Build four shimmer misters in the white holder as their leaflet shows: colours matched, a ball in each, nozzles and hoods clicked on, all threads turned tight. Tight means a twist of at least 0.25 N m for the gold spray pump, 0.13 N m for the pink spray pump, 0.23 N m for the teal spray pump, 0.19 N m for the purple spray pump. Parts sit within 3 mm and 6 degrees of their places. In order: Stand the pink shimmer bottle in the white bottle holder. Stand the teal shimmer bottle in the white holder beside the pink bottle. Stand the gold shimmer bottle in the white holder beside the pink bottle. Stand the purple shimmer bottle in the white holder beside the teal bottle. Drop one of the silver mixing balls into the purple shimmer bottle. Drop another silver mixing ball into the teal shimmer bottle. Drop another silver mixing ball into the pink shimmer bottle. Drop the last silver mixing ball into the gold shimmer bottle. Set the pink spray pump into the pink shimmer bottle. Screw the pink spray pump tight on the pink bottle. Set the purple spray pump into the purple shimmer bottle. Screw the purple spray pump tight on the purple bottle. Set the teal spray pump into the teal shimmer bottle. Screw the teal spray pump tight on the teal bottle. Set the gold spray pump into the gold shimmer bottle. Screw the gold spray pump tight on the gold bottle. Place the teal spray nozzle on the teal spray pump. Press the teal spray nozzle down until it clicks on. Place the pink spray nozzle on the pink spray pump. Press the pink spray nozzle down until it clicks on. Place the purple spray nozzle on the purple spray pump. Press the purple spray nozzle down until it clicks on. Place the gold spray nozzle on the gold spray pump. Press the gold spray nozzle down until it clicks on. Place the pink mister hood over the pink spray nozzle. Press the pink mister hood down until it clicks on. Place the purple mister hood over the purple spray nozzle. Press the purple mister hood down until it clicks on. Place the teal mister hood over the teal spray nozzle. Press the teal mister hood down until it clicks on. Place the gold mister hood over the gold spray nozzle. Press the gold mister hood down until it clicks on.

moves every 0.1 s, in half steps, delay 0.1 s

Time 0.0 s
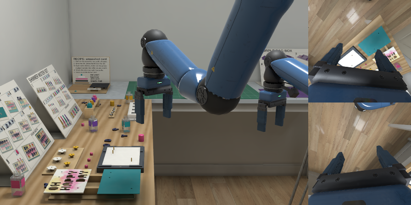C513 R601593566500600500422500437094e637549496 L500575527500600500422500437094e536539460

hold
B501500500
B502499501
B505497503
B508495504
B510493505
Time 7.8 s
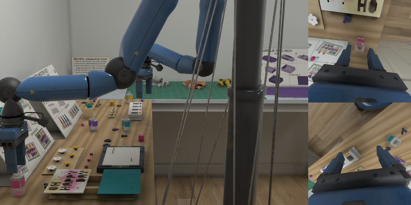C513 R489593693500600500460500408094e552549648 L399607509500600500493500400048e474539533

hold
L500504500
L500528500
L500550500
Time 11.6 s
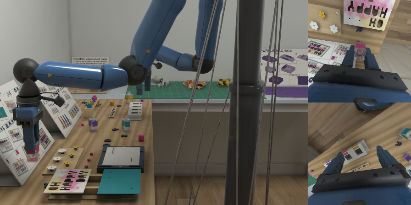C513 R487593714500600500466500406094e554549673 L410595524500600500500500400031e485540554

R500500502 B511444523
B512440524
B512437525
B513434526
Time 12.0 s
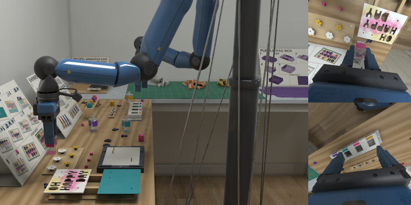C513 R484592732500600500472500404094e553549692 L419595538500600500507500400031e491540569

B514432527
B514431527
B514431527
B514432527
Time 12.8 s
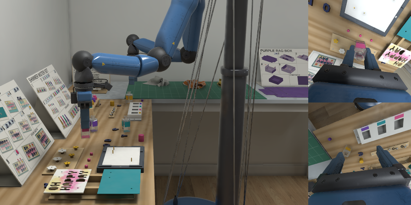C513 R469593782500600500490500401094e544549758 L440595579500600500524500403031e505540625

B511444522
B510448520
B509453518
B508459517
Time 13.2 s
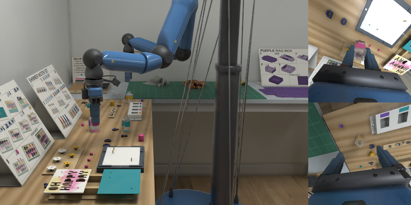C513 R462593799500600500496500400094e538549780 L446595596500600500530500405031e508540646

B506465515
B505471512
B504477509
B503484506
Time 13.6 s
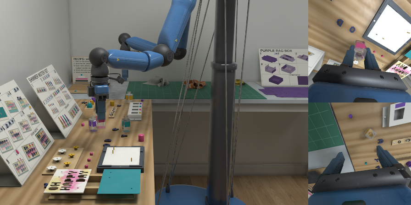C513 R457593809500600500500500400094e534549793 L449595605500600500534500406031e509540657

B502491503
hold
hold
hold
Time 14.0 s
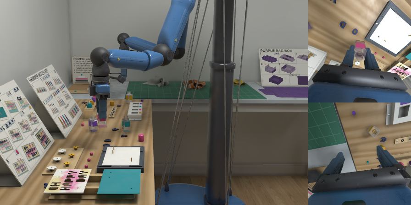C513 R456593811500600500500500400094e533549795 L449595607500600500534500406031e509540659

hold
hold
hold
hold
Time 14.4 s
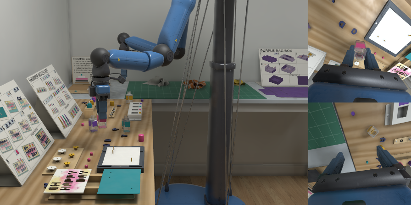C513 R456593810500600500500500400094e533549795 L449595606500600500534500406031e509540659

hold
hold
L507500523500502500500
L512498553500504500500
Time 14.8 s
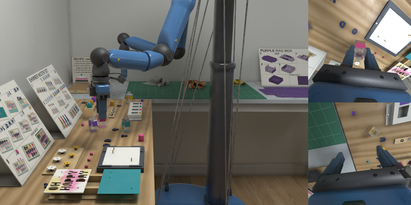C513 R456593810500600500500500400094e533549795 L449595608500600500534500406031e510541661

L517496579500506500500
L519496597500506500500
L519498603500508500500
L521498602502508500500
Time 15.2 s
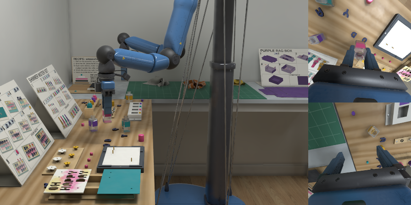C513 R456593811500600500500500400094e533549795 L453595628500600499529499404031e519546673

L521500600502508500500
L521502598502508500500
L519502601502508500500
L519500603502506500500
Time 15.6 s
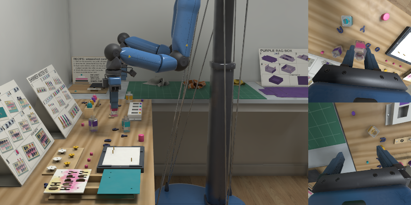C513 R456593810500600500500500400094e533549795 L458595647500600499524500403031e528548680

L521500602502506500500
L521502600502508500500
L519504601502508500500
L519504601502508500500
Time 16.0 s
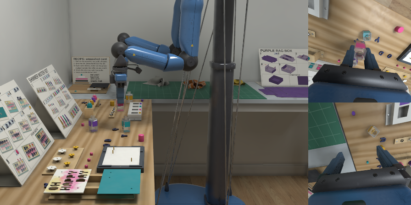C513 R456593811500600500500500400094e533549795 L463595673500600500518500402031e541549686

L519504601502508500500
L519506603502508500500
L519508603502508500500
L519508601502508500500
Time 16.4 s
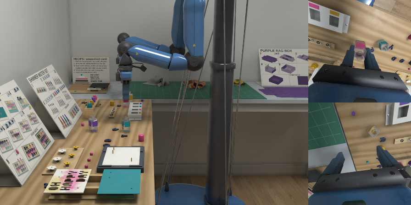C513 R456593810500600500500500400094e533549795 L468596695500600500512500401031e546549685

L519510603502508500500
L519512603502506500500
L517516601502506500500
L517520599502508500500
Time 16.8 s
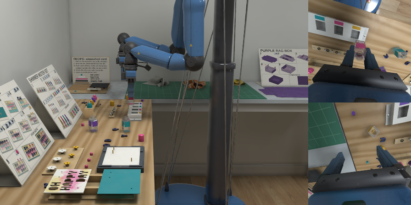C513 R456593810500600500500500400094e533549795 L473599717500600500506500400031e544549683

L516530593502508500500
L514536577502506500500
L507538549
L502534520502502500500
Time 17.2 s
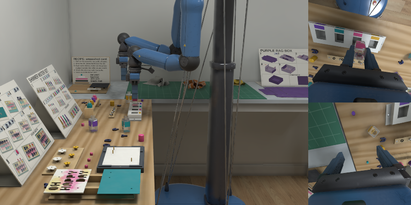C513 R456593811500600500500500400094e533549795 L476606733500600500502500400031e540549685

L498520504
L498506502500500500500
hold
L500500500
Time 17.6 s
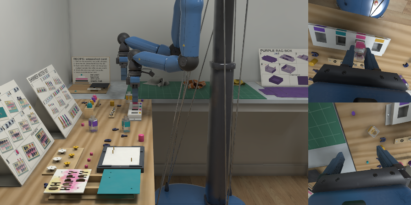C513 R456593810500600500500500400094e533549795 L476609734500600500501500400031e539549686

hold
L500506500
L500514502
L500522502
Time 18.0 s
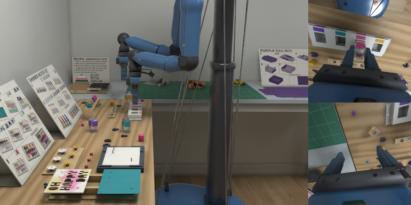C513 R456593811500600500500500400094e533549795 L476611734500600500501500400031e539549686

L500528500
L500524500
L500514500
L500508500
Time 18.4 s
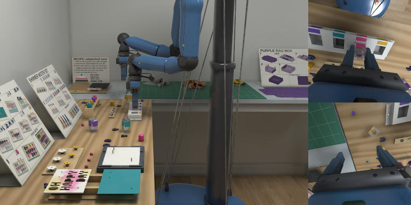C513 R456593810500600500500500400094e533549795 L476615734500600500501500400031e539549686

hold
hold
R500500500500500500460 L502500500500500500517
R500500500500500500460
R500500500500500500460
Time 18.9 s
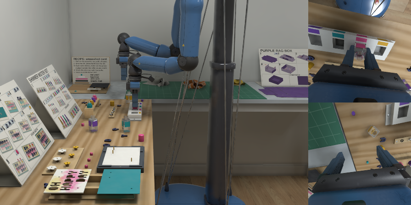C513 R456593811500600500500500400094e533549795 L476616734500600500501500400032e539549686

R500498500500500500460
R500498500500500500472
hold
hold
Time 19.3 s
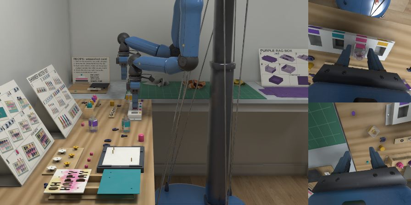C513 R456592811500600500500500400054e533549795 L476616734500600500501500400048e539549686

hold
R505496491500498500500 L500486500
R515490474500492500500 L500464500
R522490461500478500500 L499446490500496500500
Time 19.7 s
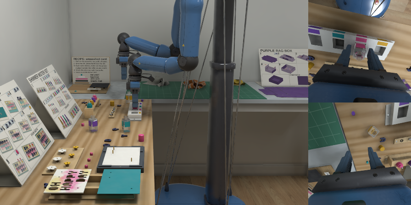C513 R457592809500600500502500400048e535549794 L476614734500600500501500400048e539549686

R525498455500460500500 L499436474500490500500
R525512455500448500500 L497442452500488500500
R522528459500444500500 L494458426500488500500
R517542468500444500500 L492476408500486500500
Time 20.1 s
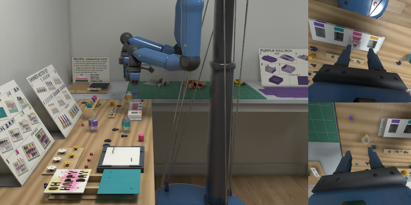C513 R462593799500600501534501406048e541549794 L475601726500600501508501400048e544549683

R512550481498446500500 L491490402498486498500
R507550489498456500500 L491498402498486500500
R503546494500472500500 L491506402498486500500
R502532498500486500500 L491512402498486500500
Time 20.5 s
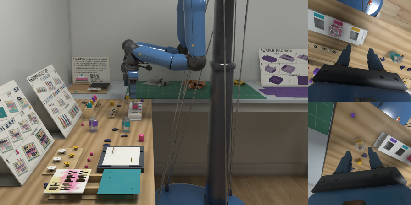C513 R464604795500600500565500424048e544549794 L473599705500600501519501402048e550548683

L491514400498486500500
R500502500 L491516400498486500500
L491520402498486500500
L492520404498486500500
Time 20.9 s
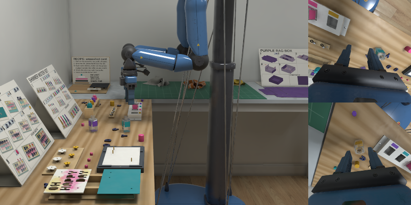C513 R464607795500600500568500427048e544549794 L471602683500600501529501404048e550548687

L492522406498486500500
L491520420498490500500
L494516440498494500500
L496510464
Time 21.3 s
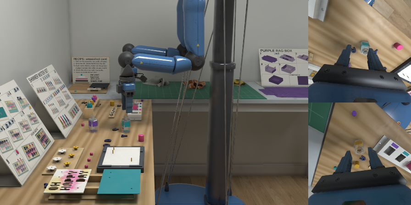C513 R464607795500600500568500427048e544549794 L469606665500600501538501407048e545549688

L498504486
hold
hold
hold
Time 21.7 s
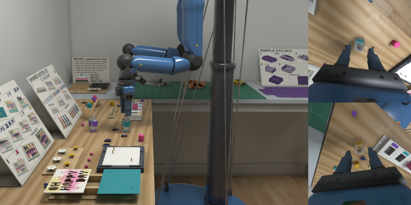C513 R464607795500600500568500427048e544549794 L469607662500600500538500408048e544549688

L500528500
L498554500
L500550500
L500534500
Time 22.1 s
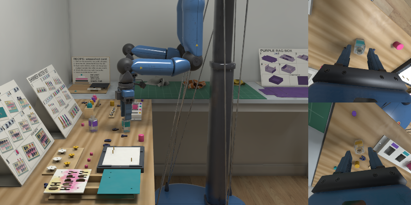C513 R464607795500600500568500427048e544549794 L469615662500600500538500408048e544549688

L500516500
hold
hold
hold
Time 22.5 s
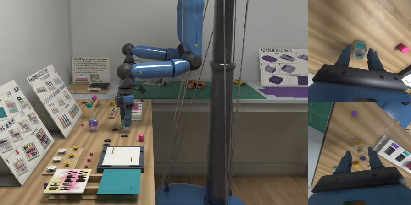C513 R464607795500600500568500427048e544549794 L469618662500600500538500408048e544549687

hold
L500500500500498500478
hold
hold
hold
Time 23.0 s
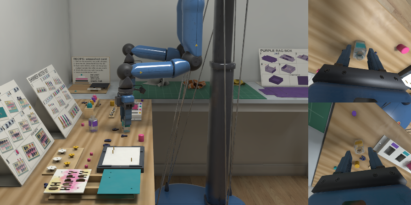C513 R464607795500600500568500427048e544549794 L469618662500600500539500408048e544549687

hold
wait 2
L500500500500500500494
L501486506500502500500
L502462516
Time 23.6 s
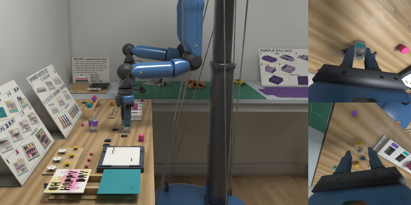C513 R464607795500600500568500427048e544549794 L469617662500600500539500408031e544549688

L504446536500506500500
L505438564500510500500
L505442586500510500500
L506450596502510500500
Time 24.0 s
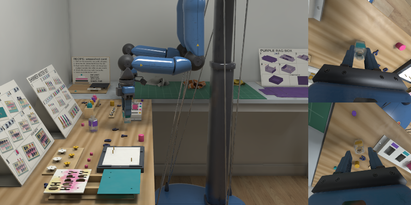C513 R464607795500600500568500427048e544549794 L469607670500600499535499406031e547549688

L507458600502512500500
L507464604502512500500
L505468604502512500500
L506472606502512500500
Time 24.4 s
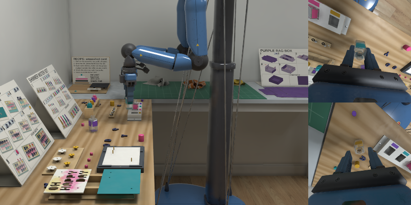C513 R464607795500600500568500427048e544549794 L471596695500600499525499403031e549549684

L506478608502512500500
L506484610502512500500
L506490610502512498500
L506496610502512498500
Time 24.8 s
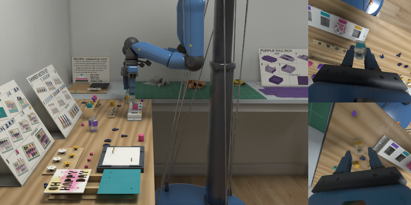C513 R464607795500600500568500427048e544549794 L473592719499600499516499401031e542549684

L506508608502512500500
L506522606502512500500
L506542594502512500500
L504562574502510500500
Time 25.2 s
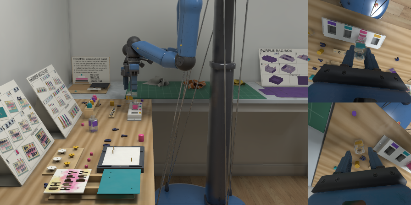C513 R464607795500600500568500427048e544549794 L475595742500600499507499400031e533549691

L501568548502508500500
L500556522
L500536504502502500500
L500516500
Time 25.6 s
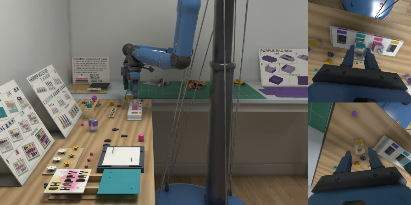C513 R464607795500600500568500427048e544549794 L475608751500600500502500400031e531549694

hold
hold
L498498500
hold
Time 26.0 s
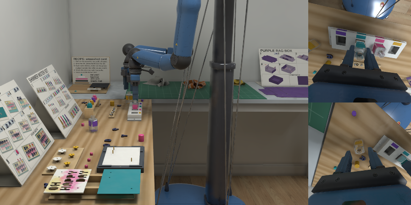C513 R464607795500600500568500427048e544549794 L475609751500600500501500400031e531549694

hold
L500498500
hold
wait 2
R498528502 L500506500
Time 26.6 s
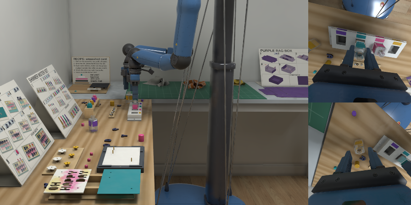C513 R464607795500600500568500427048e544549794 L475609751500600500501500400031e531548694

R498554502 L500514500
R500550500 L500524500
R500534500 L500528500
R500516500 L500526500
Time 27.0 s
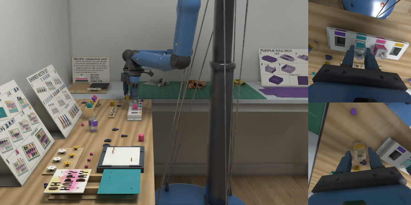C513 R464617795500600500568500427048e543549794 L475613751500600500501500400031e531548694

R500504500 L500516500
L500506500
hold
hold
hold
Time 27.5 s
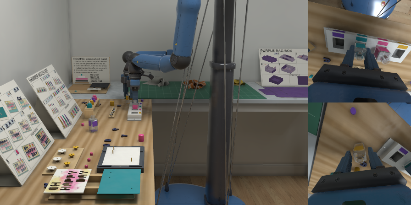C513 R464618795500600500568500427048e543549794 L475616751500600500501500400031e531548694

hold
L502500500
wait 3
R500500500500498500478 L500500500500500500517
hold
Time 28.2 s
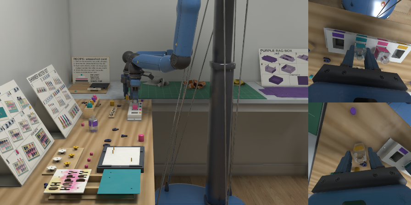C513 R464618795500600500568500427048e543549794 L475616751500600500501500400031e531548694

hold
hold
hold
hold
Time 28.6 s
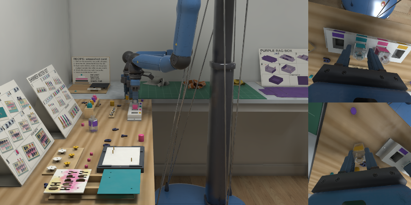C513 R464618795500600500569500427031e543549794 L475616751500600500501500400048e531548694

hold
R500498500500500500494
L500486500
L500464500500498500500
R502488496500502500500 L497446490498494500500
R503466490500504500500 L489438473498488500500
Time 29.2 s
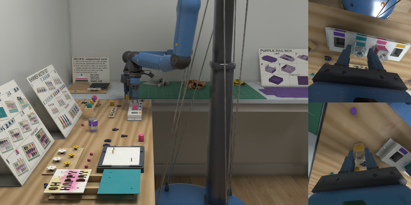C513 R464618795500600500569500427031e543549794 L475612751500600500502500400048e531548694

R505448471500510502500 L476446450500484500500
R510440445500516500500 L466460427500484500500
R512440424500522500500 L458476414500482500500
R513446414500524500500 L456486408500482500500
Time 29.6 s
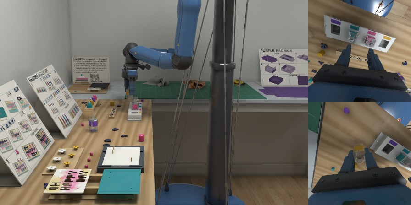C513 R466606787499600500561501421031e545549795 L469600738500600500514500401048e533549690

R514456410500522498500 L456494408498482500500
R514462408498522498500 L456500408498482500500
R514466408498524500500 L454504408498482500500
R516472406500524500500 L454506408498482500500
